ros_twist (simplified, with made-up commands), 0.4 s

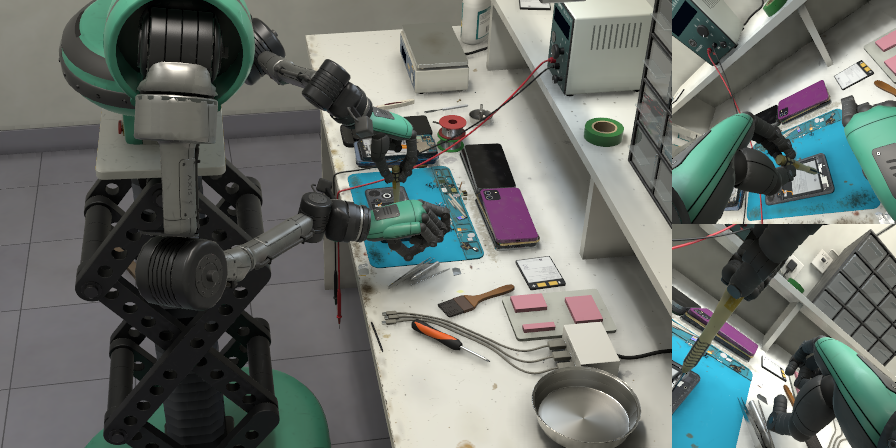R 399 -94 815, 62 1 -79, 79 2 62, 16, tips 17 25 106, 17 68 107, 6 44 74, -10 41 66, -21 39 60. L 348 8 894, 5 3 -100, -96 -27 -6, 5, tips 15 -38 124, 24 -57 125, 6 -58 124, -11 -43 56, -22 -42 51. Base. Camera 75 -1509 1888, 9 81 -58, 99 -12 -1

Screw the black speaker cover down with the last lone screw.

right_twist: {linear: {x: 0.000, y: 0.000, z: 0.000}, angular: {x: 0.00, y: 0.00, z: 0.00}}
right_gripper: {position: 0.016}
right_thumb: {thumb_x: 0.000, thumb_y: 0.000, thumb_z: 0.000}
right_index: {index_x: 0.000, index_y: 0.000, index_z: 0.000}
right_middle: {middle_x: 0.000, middle_y: 0.000, middle_z: 0.000}
right_ring: {ring_x: 0.000, ring_y: 0.000, ring_z: 0.000}
right_little: {little_x: 0.000, little_y: 0.000, little_z: 0.000}
left_twist: {linear: {x: 0.005, y: -0.003, z: -0.001}, angular: {x: 0.05, y: 0.06, z: 0.00}}
left_gripper: {position: 0.000}
left_thumb: {thumb_x: 0.000, thumb_y: 0.000, thumb_z: 0.000}
left_index: {index_x: 0.000, index_y: 0.000, index_z: 0.000}
left_middle: {middle_x: 0.000, middle_y: 0.000, middle_z: 0.000}
left_ring: {ring_x: 0.000, ring_y: 0.000, ring_z: 0.000}
left_little: {little_x: 0.000, little_y: 0.000, little_z: 0.000}
cmd_vel: {linear: {x: 0.000, y: 0.000}, angular: {z: 0.000}}
